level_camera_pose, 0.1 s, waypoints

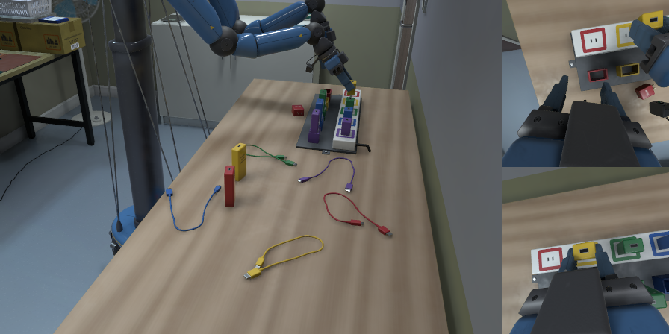R 355 524 1584, 61 77 -16, -22 -3 -98, 37. L 301 489 1744, 29 94 -19, -55 0 -84, 63. Base. Camera 1478, 0 48 88, 100 0 0
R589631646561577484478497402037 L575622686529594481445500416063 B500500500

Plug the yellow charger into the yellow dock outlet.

R589632646562577484476499403027 B500501500
